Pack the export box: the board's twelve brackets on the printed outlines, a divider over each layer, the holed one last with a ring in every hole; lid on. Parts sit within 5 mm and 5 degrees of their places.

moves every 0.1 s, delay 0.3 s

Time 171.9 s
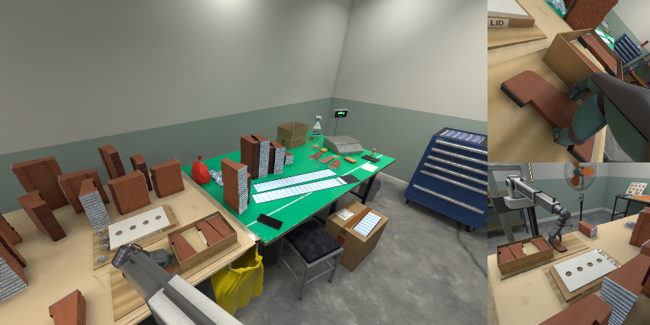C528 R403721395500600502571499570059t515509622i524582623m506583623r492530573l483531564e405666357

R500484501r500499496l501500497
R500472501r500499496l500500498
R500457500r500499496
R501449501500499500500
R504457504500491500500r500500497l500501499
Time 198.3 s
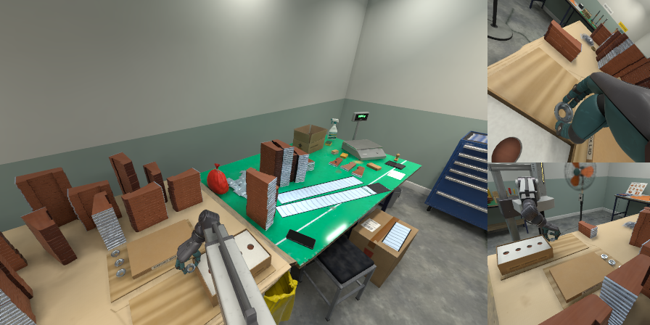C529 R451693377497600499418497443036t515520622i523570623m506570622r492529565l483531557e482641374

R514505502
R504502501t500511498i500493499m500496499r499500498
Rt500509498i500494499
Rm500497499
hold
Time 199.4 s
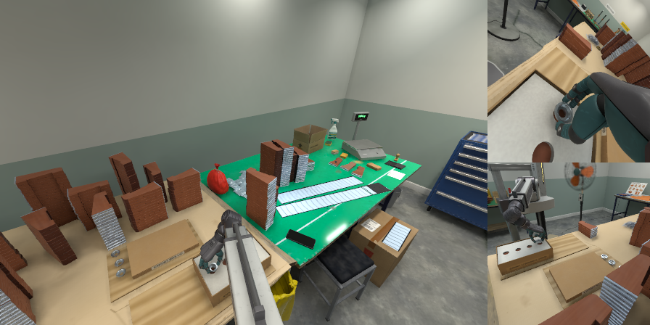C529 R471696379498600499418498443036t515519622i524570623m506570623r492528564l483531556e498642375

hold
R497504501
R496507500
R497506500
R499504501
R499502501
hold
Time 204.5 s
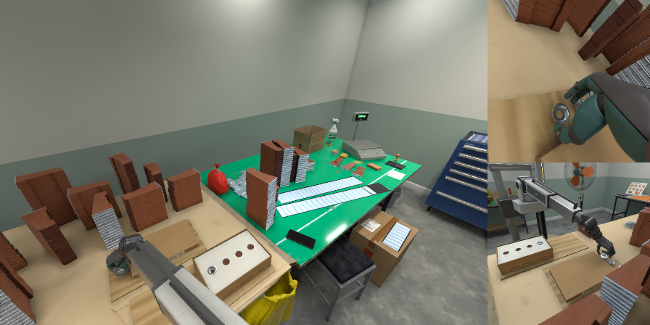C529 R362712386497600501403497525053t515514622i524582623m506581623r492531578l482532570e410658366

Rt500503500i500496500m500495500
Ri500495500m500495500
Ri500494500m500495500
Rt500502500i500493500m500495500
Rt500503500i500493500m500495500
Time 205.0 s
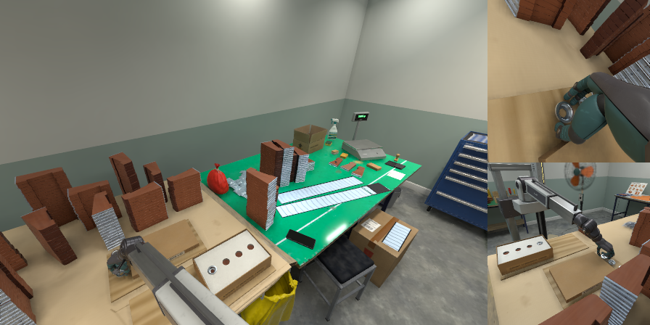C529 R362716386497600500403497525045t515517622i524577623m506576623r492531578l482532570e409661367

Rt500499500i499493500m501500500
Rt500505499i499498499m500499499r500500499
Rt501511498i499497499m500497499r500499496l501500498
Rl502499496
R501499500i499495499m500495499r500499496
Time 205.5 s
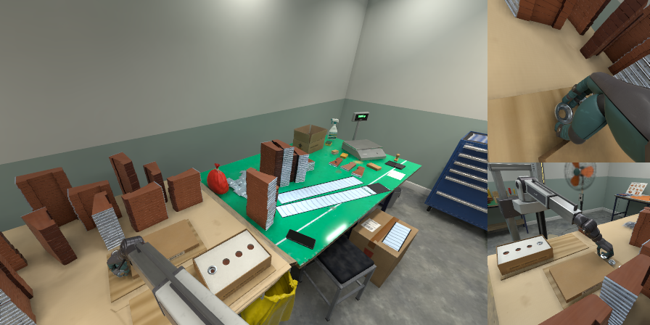C529 R362716386497600500403497525038t515516622i524569624m506571623r492531578l482532570e409661367

R501498500i499494499r500499496l502499496
R500495501r500499496l501499496
R500490501r500499496l501499496
R500478501r500499496l501500496
R501466501r500499496
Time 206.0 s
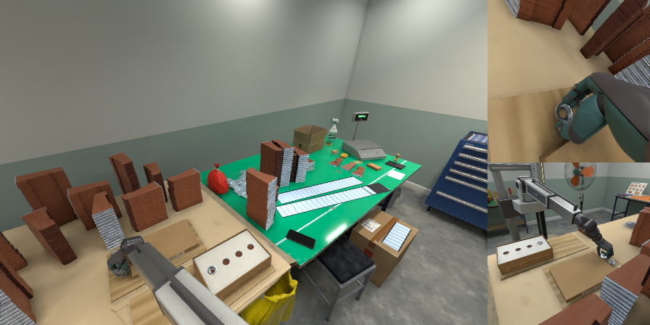C529 R362715386497600500403498525036t515519622i524570623m506570623r492530574l483531566e410661366

R506456501r500499496l500500498
R514452501500499500500t500509499r500499496l500500498
R532465502500498500500
R549482503500497500500t500511498i500494499m500495498r500500497l500501498
R557494502500496500500t501513497m500494498
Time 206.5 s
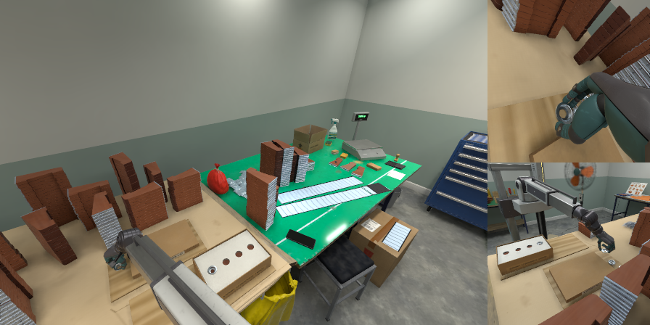C529 R364698386497600500403497525036t515519622i524570623m506570623r492528568l483530559e413644366

R559500502500496500500t501514497i499494499r500501498
R560502502500497499500r500501498l501500500
R560503502499497499500t501513497r500501498
R559503503499496499500
R560503503500496499500
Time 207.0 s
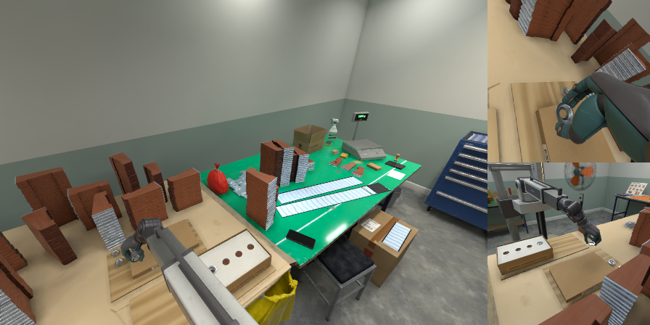C529 R391691387497600501402497519036t515519622i524569623m506570623r492529565l483531557e440639366

R560503502500496499500
R559503502499496499500
R559503503499496499500
R559503503500496499500
R559503502500496499500
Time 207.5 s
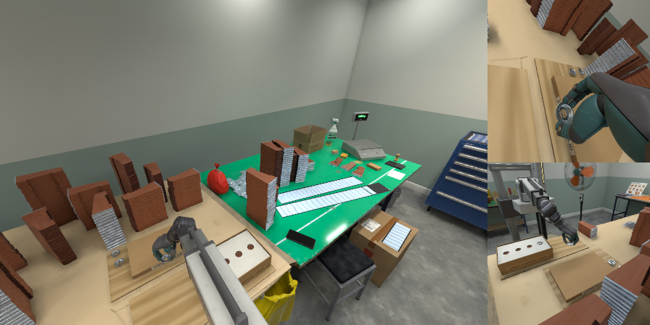C529 R421692387497600501401497513036t515519622i524569623m506570623r492529564l483531556e463640366

R560503502500497499500
R560503503500497499500
R559503503500496499500
R557503503499496499500
R553503502499497499500
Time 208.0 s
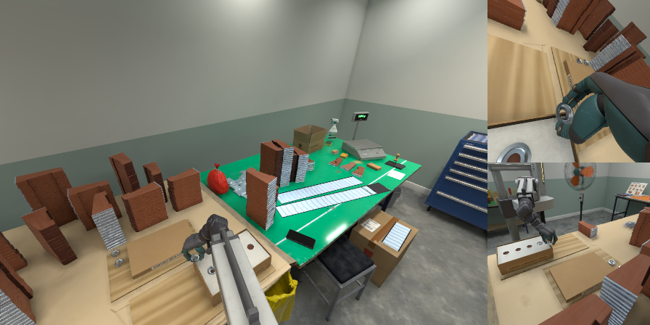C529 R456693389497600501400497506036t515519622i524569623m506570623r492529564l483531556e495641367

R541504502500497499500
R527506502
R513505502
Rt502511498
Rt501510498i500495499m500495498
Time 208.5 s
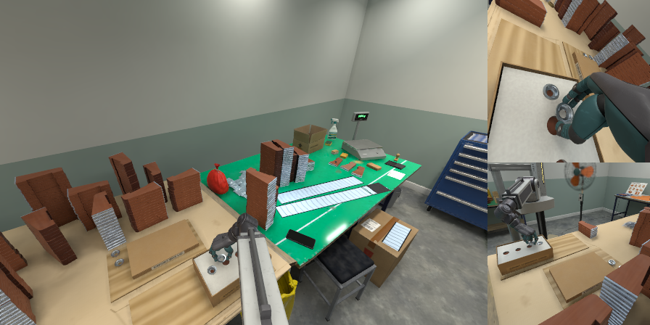C529 R482694389497600501400497500036t515519622i524569623m506570623r492529564l483531556e513641368

Rt501509499m500495499
R500500501t501509498
Ri499496500l500500501
R499502500
R497506500
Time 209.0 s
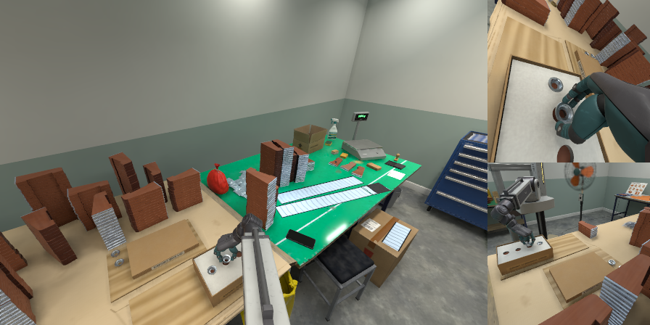C529 R485695390498600501400498500036t515519622i524569623m506570623r492529564l483531556e515642369

R497507501
R498505501
R499503501
hold
hold
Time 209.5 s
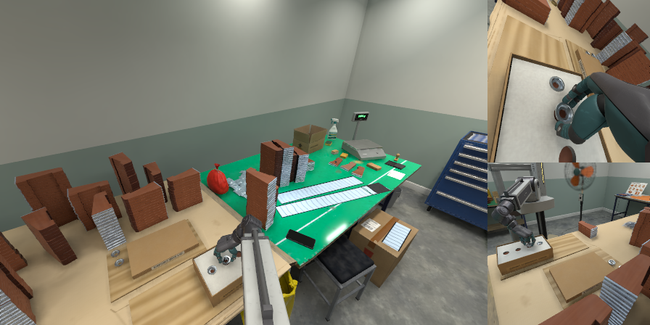C529 R485698390498600500400498500036t515519622i524570623m506570623r492529564l483531557e515644369

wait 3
R499501500
hold
hold
R499500501
hold
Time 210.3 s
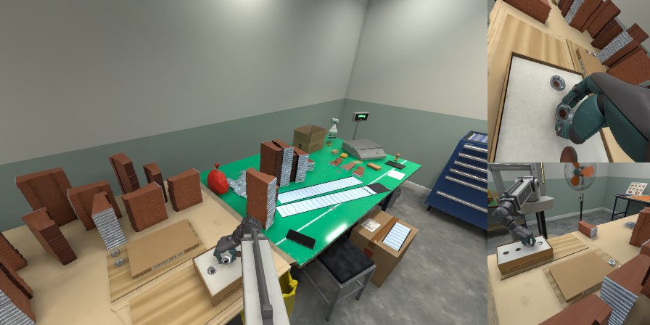C529 R485698390498600501400498500036t515519622i524570623m506570623r492529564l483531557e515644369

Rt500507499i500496499m500496499
Rt500502500i500499500m500499500r500500499
R499500500500501500500t500499500i500501500m500501500r500499500
Rr499500500
Rt500499500i500501500m500501500r500501500
Ri500501500m500501500r500501500
R499498501t500497500i500503500m500503500
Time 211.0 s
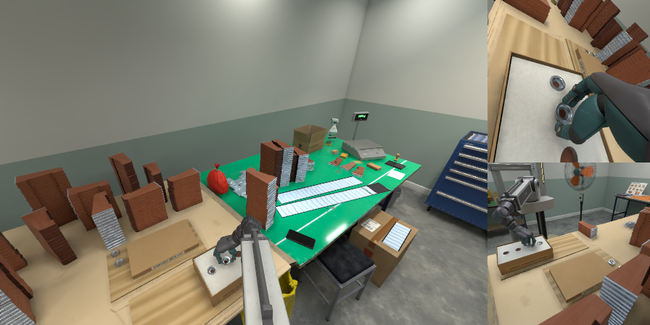C529 R485698389498600501400498500039t515517622i524571623m506571623r493529564l483531557e514644368

R499492501t500494500i500507500m500508500r500500503l500500503
R497486501500499500500t500494500i500510500m500509500r499499506l500500504
R483484502t500497500r499500506l500500509
R467486503499501500500t499500500r499500506l500500505
R453492505499503500500t500502500r500501503l500501507
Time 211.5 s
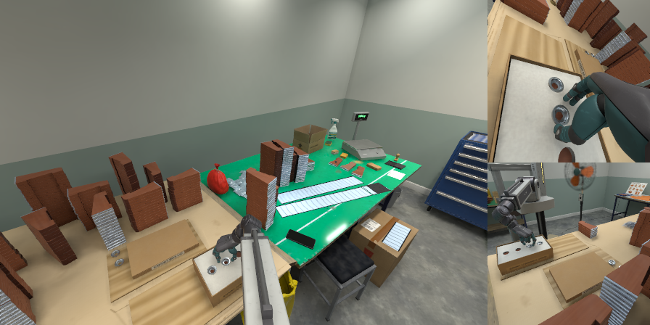C529 R484696389498600501400498500049t515513622i524576623m507577623r493529567l483531559e514643368

R443499505500504500500t500502500r500501503l500501506
R439501505500504500500r500501503l500501505
R438501505500504501500i500499500r500501502
R438501506501503501500r500501501l500501502
R438501506501503501500
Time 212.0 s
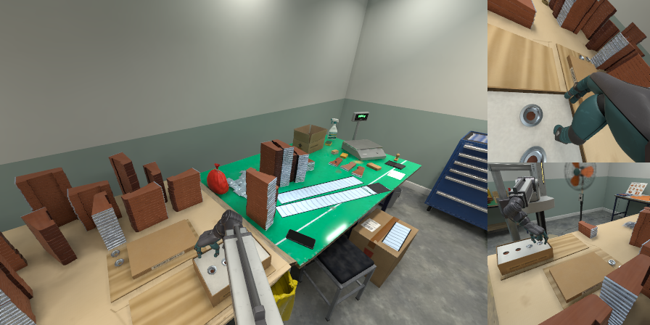C529 R458691391499600500400499505054t515513622i524582623m507582623r492530576l482531569e493639370

R438501505500504501500
R438501505500504501500
R439502506500504501500
R438502506500504501500
R438501505501504501500
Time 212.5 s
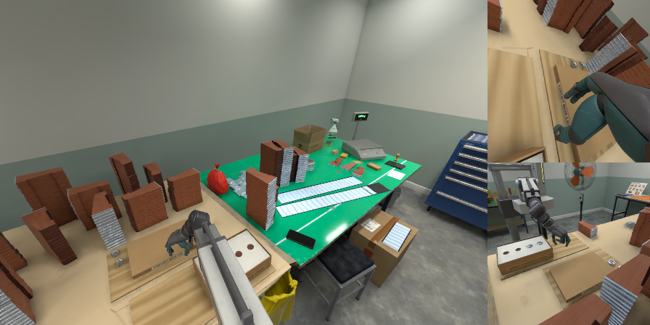C529 R428691393499600500401499510053t515513622i524581623m507582623r492531578l482532570e471639372

R439501505501504501500
R439502506500503501500
R438502506500503501500
R438501505500504501500
R439502506500504501500
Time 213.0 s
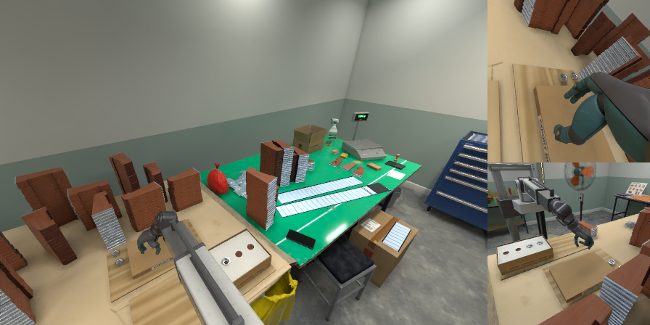C529 R391692396499600500402499518053t515513622i524581623m507582623r492531578l482532570e435640376

R440505506500504501500
R444512505501503501500
R460529504501502501500
R479544503
R492543502500501501500
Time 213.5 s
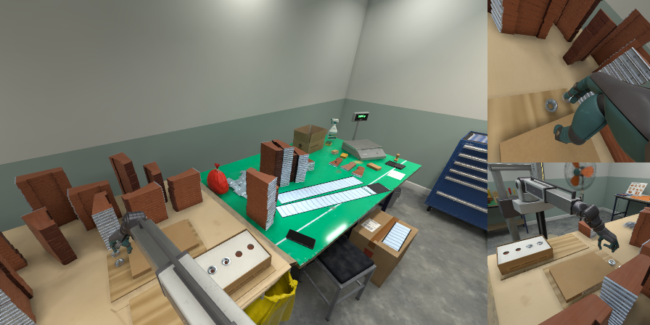C529 R358694398498600500403498524053t515513622i524581623m507582623r492531578l482532570e405643378

R499533501
R501518501
hold
hold
hold
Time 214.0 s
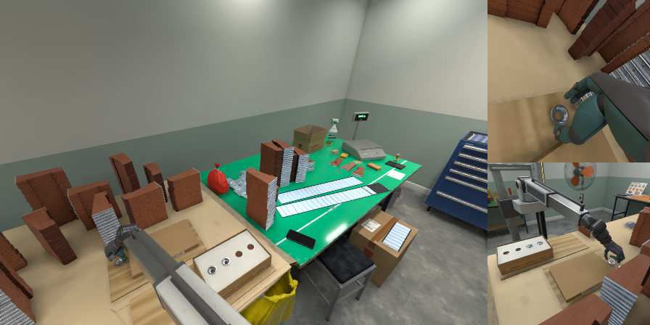C529 R352712399498600500403498525053t515513622i524581623m507582623r492531578l482532570e400658379

hold
hold
R501500501
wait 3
R500506500t500503500i500501500m500496500
R500511501t500505500i500500499m500494500
R500509501m500494500
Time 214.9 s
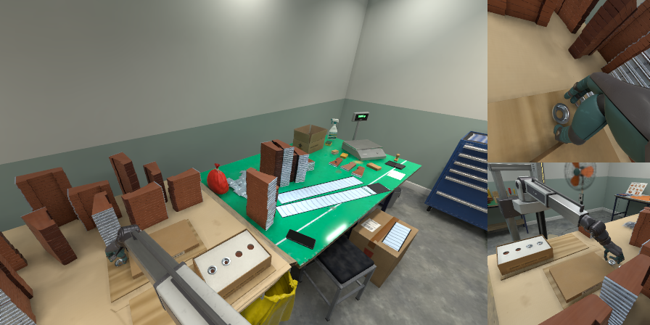C529 R353713399497600500403498525053t515513622i524581623m507582623r492531578l482532570e400659379

Ri500498500m500494500
Ri500495500m500494500
Rt500501500i500494500m500494500
Rt500502500i500495500m500494500
Rt500498500i500495500m500499499
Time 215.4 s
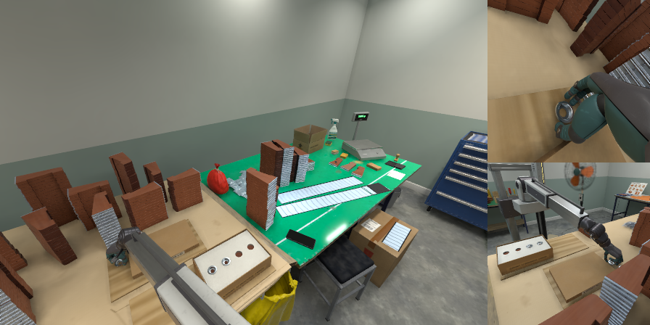C529 R352716399498600500403498525044t515518622i524580623m506574623r492531578l482532570e400662379

Ri500496500m500500499
Ri500496500
Ri500496500
Ri500496500
R501499501i500495500
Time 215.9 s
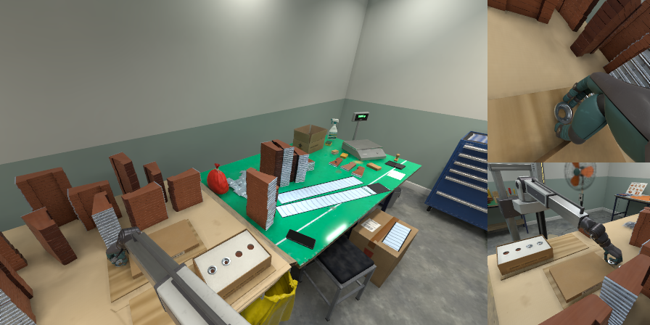C529 R352716399498600500403498525040t515516622i524572623m506570623r492531578l482532570e400662379

R501498501t501507500i499499500m500498500
R500494500t501512498i499498499m500496499r500499496l501500497
R500489500t501510498i499499499m500497499l501499496
R500479501t500509498i499494499m500496499r500499496
R501468501t500509499i499492499m500495499r500499496l501499496
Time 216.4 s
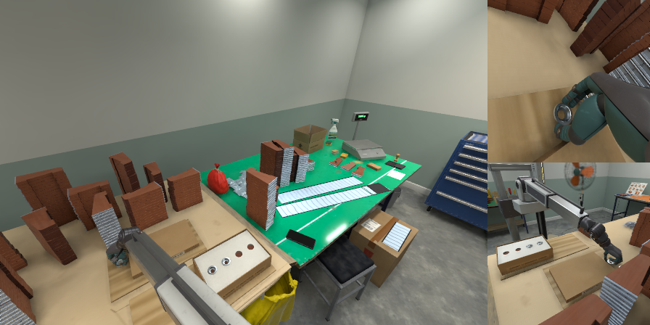C529 R353715399498600500403498525039t515516622i524569623m506570623r492531578l482532570e400661379

R506456501r500499496
R514452501r500499496l501500496
R531464501i499494499r500499496l501500496
R547481500t501512498r500499496l501500496
R556493501t502513497i499493499m499495498r500499496l501500497
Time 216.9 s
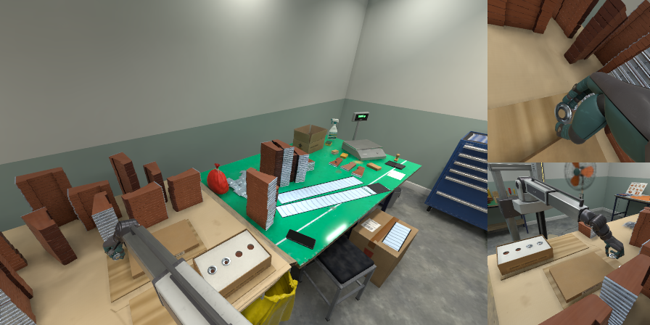C529 R354698399497600500403497525036t514518622i524569623m507568623r492530572l483531563e403644378

R558499501t502515497r500499496l500500497
R559502501t502514497r500500496
R559503501
R559503501t501513497i499492498
R559502501
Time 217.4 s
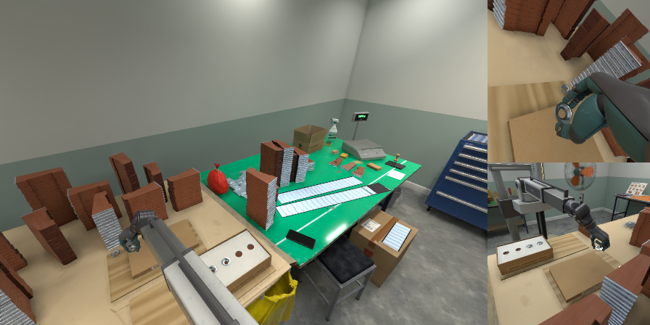C529 R378691399497600501403497525036t515519622i524570623m506568622r492528567l483531558e424640377

R558502501
R558503500
R559503501
R559502501
R558502501
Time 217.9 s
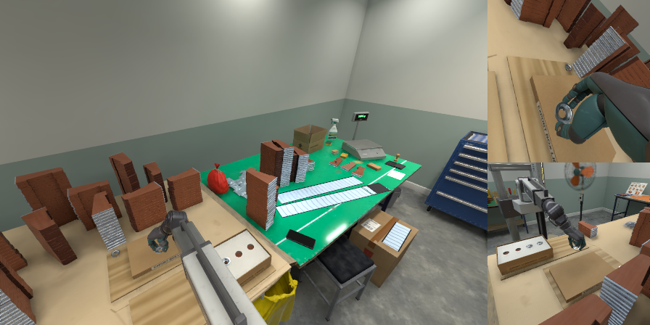C529 R410692399497600501403497525035t515519622i524569623m506568622r492528565l483531557e453640375

R558503501
R558503501
R559502501
R558502501
R558503502
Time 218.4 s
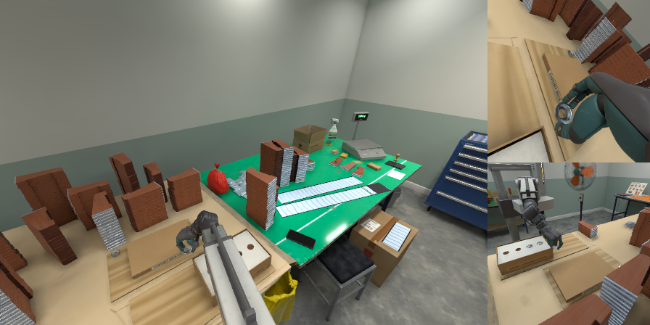C529 R445693399497600501403497525035t515519622i524569623m506568622r492528565l483531557e486641372

R558503502
R558502501
R556502501t500514497i499492499r499500498
R552503502
R540505502
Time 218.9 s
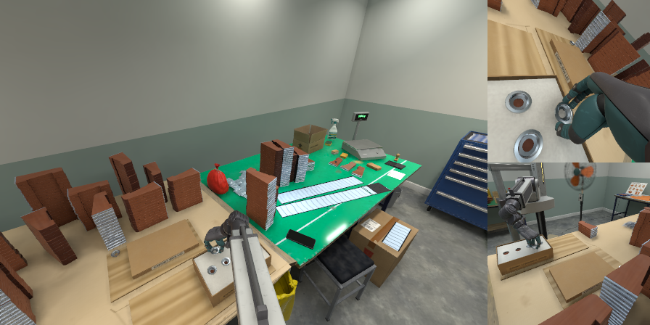C529 R477694400497600501403497525035t515519622i524569623m506568622r492528565l483531557e512641371

R527506501
R513504501
R504502501t501511498i499493499m501495499
Rt501509498i499494499m501496499r500501499
hold
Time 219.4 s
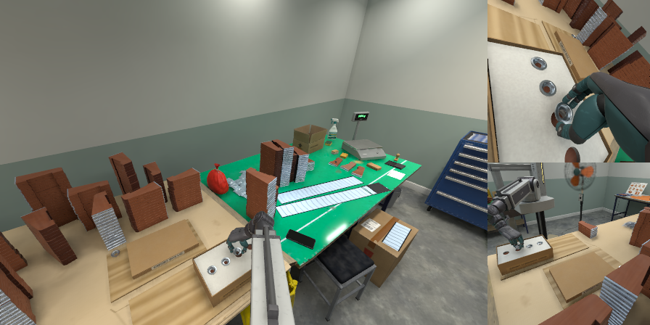C529 R498695400497600501403497525035t514519622i524569623m506568622r492528564l483531556e526642371

Rl501500501
hold
R498501501
hold
hold
hold
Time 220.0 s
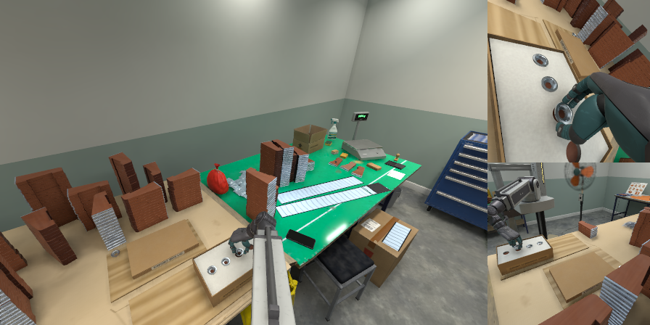C529 R500696400498600501403498525036t514518622i524569623m507569623r492529564l483531557e526642372

R497502501t502510498
R496505502
R497505502
R499504502
hold
hold
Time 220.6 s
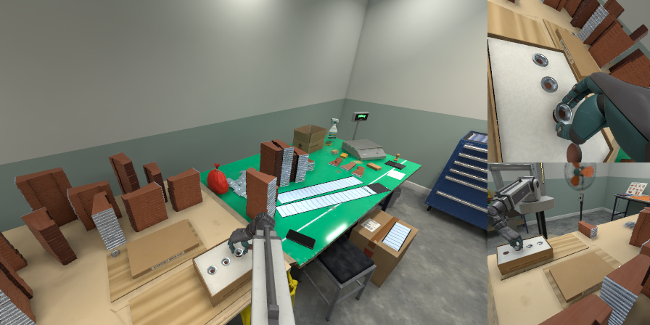C529 R499697400498600501403498525036t514518622i524569623m507569623r492529564l483531557e526643372

hold
Rt501505500i500497500m500498500
R499500500500501500500t499500500i500499500m500501500r500500501l500500501
Rt500499500i500501500r500500501l499500500
Rr500500499l500500499
Rt500499500i500501500m500501500r500500499l501500500
R499498501i500501500m500502500l501500500
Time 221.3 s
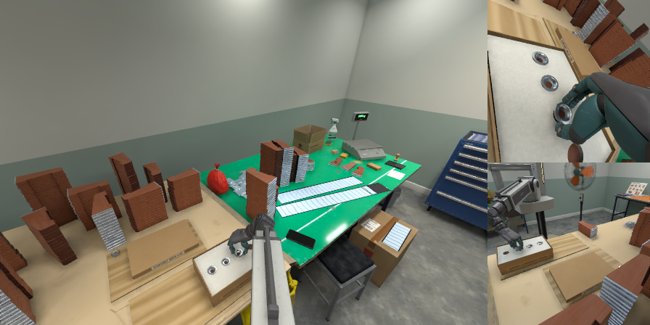C529 R499698400498600501403498526037t514517622i524570623m507569623r492529565l483531557e526644372

R499492501t500496500i500505500m500505500r500500501l500500501
R497487501500499500500t501494500i500510500m500511500r500500505l500499505
R483485501500500500500t501496500r499501509l500500509
R467485503500503500500t501499500r499501508
R453491504500505500500t500502500r499502506l500502507
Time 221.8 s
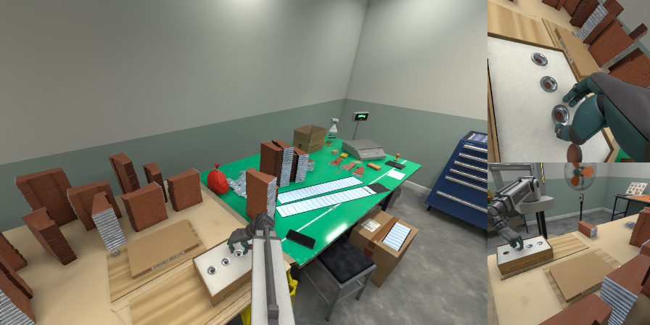C529 R498696400498600501403498526043t514515622i524573623m507572623r492529565l483531556e525643372

R443498505500507500500t500502500r500501503l500502505
R438501505500507500500r500501503l500502505
R438501505500507500500l500501502
R438501505500507501500l500500502
R438501505501507501500
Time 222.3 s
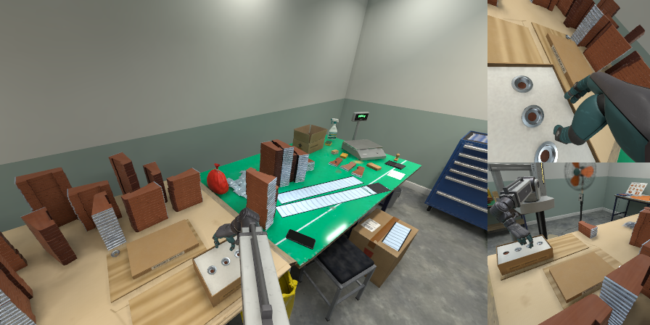C529 R476691402499600501406498533053t515513622i524581623m507582623r491531576l482532568e504638371

R438502506501507501500
R438501505500507501500
R438501505500507501500
R438501505501507501500
R438502505501507501500
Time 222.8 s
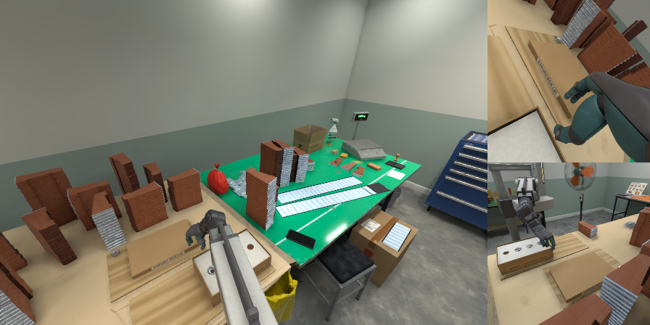C529 R442691404499600500411499545053t515513622i524581623m507582623r491531578l482532570e476639372

R438502505500506501500
R439502506500506501500
R439501506500507501500
R438501505500507501500
R438502505501507500500
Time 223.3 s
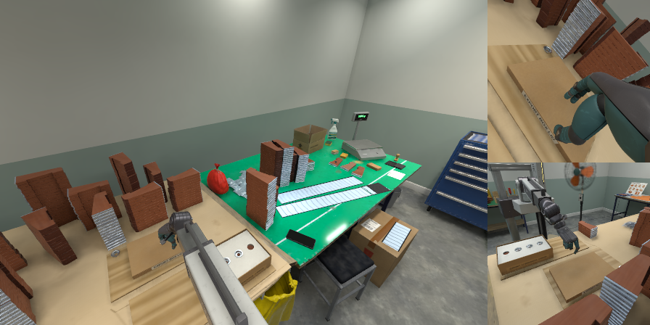C529 R409691406498600501417498556053t515513622i524581623m507582623r491531578l482532570e446640373

R439502505501507500500
R439501506500507501500
R439501506500507501500
R439502505501507501500
R440505505501506501500
